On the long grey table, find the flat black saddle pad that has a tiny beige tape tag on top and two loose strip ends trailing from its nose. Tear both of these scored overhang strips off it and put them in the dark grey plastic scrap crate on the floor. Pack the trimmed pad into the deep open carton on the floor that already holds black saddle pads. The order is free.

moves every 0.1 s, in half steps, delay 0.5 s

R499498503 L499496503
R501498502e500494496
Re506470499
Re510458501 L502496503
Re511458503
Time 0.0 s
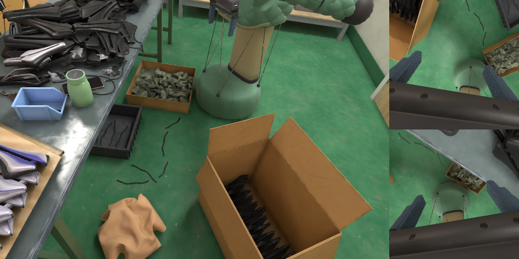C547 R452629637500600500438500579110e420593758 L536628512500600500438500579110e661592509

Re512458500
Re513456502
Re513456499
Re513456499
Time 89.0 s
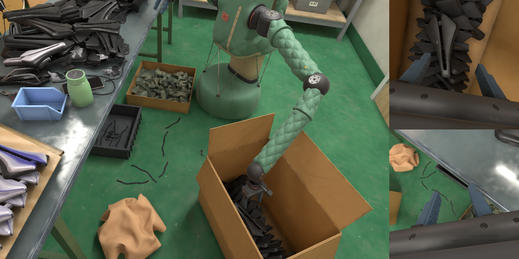C547 R461668629456580459432500573050e440605768 L600800410512596475410500456080e663680506

L476394498495510499500e509478504
L476396498495512499500e505480501
L477394497495512499500e503480501
L476394498495512499500
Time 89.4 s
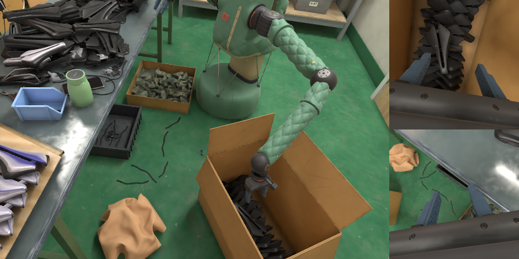C547 R461668629456580459432500574050e439605768 L597778407512595471408500462080e669674508

L475392496494512497500
L476398498494510497500
L478402499495510499500
L481414499495508499500e488480495
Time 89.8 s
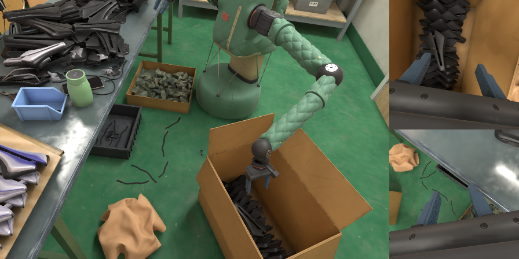C547 R461668629456580459432500573050e439605768 L592756406510594467405499470080e673669510

L486432499496506498500
L493462500497504499500
L498486501
L501496502500500500500
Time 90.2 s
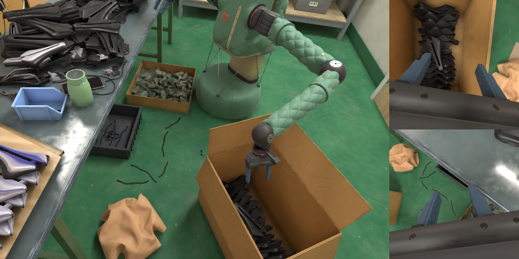C547 R461668629456580459432500574050e440605768 L587735405508592462403500478080e675666511

hold
hold
R499492503 L501490502
R501482502e497484490 L501480502e488484495
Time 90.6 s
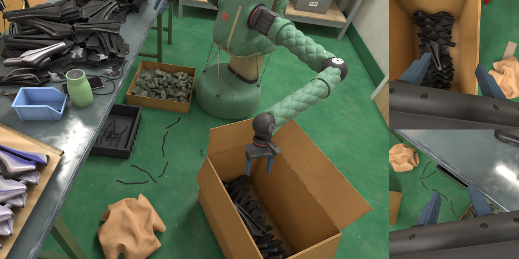C547 R461668629456580459432500573050e439605768 L585726405508591460402500481080e675663511

R501470502e497470490 L501468502e488468495
R502460503e497462490 L499458503e488460495
R500452504e498460492 L499450503e488460495
R499446503e498458492 L499444503e491458496
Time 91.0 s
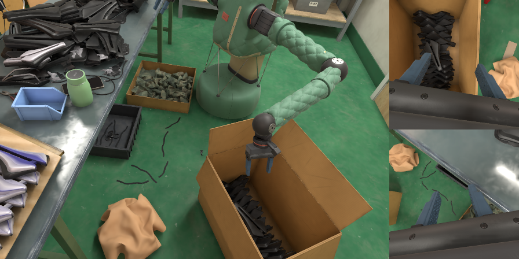C547 R461668629456580459432500573050e440605768 L585726405508591460402500481080e675663511

R499450503e497458490 L501446502e491456496
R501456502e497458490 L501452502e488456495
R501456502e497458490 L501454502e488458495
R499456503e497460490 L501454502e488460495
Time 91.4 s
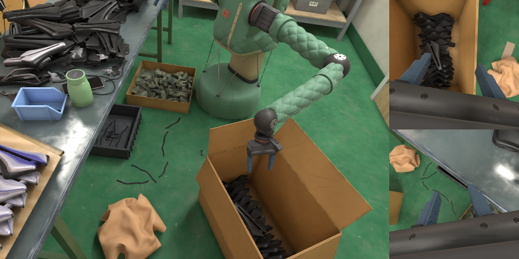C547 R461660629456580459432500573050e440597768 L585718405508591460402500481080e675656511

R499456503e497458490 L501454502e488458495
R499456503e497458490 L499454503e488458495
R502460503e496460489 L499458503e488460495
R501458502e496458489 L501454502e488456495
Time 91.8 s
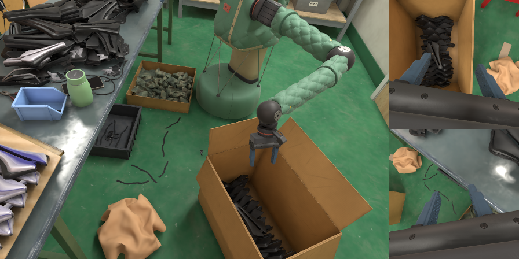C547 R461650629456580459432500573050e440588768 L585708405508591460402500481080e675646511

R499456503e497458490 L501454502e488456495
R500456504e497460490 L499454503e488458495
R502458503e497460490 L499454503e488460495
R501458502e496460489 L501456502e488460495
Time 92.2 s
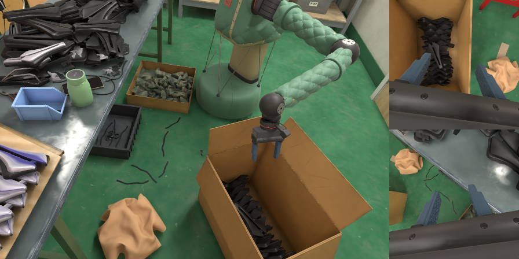C547 R461641629456580459432500573050e440579768 L585699405508591460402500481080e675638511

R499458503e496460489 L501458502e488460495
R499456503e496458489 L501454502e488456495
R500454504e497458490 L500450504e488456495
R502458503e496460489 L500454504e488458495
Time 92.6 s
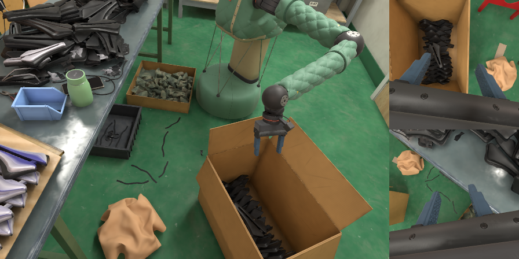C547 R461632629456580459432500573050e440570769 L585690405508591460402500481080e675628511

R501464502e495460487 L501462502e487458494
R501476502e494468485 L501476502e485466495
R499488503 L501486502
hold
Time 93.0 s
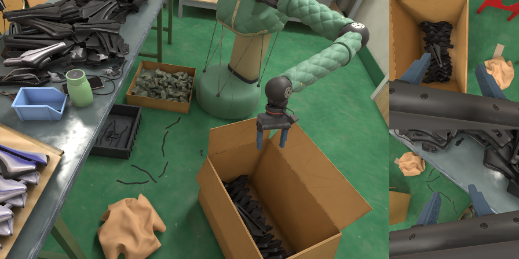C547 R461623629456580459432500574050e440561769 L585681405508591460402500481080e675620511

L499494503
hold
hold
L488512512507506500470
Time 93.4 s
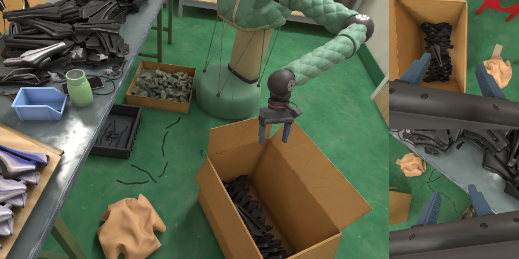C547 R461618629456580459432500574050e439554768 L585677405508591460402500481080e675613511

L472532523514512501500
L459548533519516501500
L453556539522518501500
L450562541524520502500
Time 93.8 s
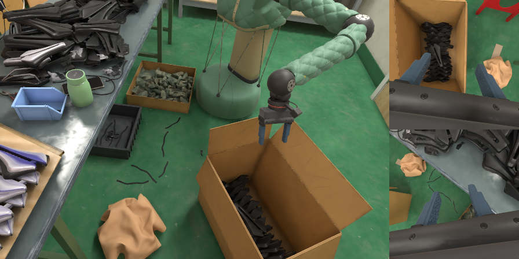C547 R461618629456580459432500574050e439555768 L585677405508591460402500481080e675613511

L451560540524520502500e442504480
L451558540524520502500
L455552538524518502500
L464546533519516501500
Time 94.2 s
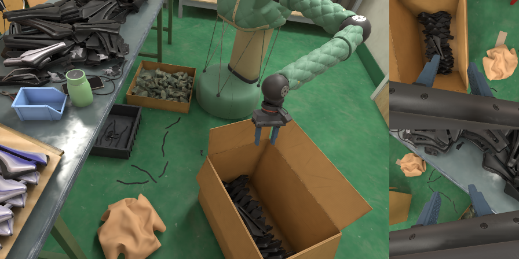C547 R461618629456580459432500574050e439555768 L577687411504596472400502492050e670614509

L473532525514512501500
L486516515
L495502507
L500496504500500500500
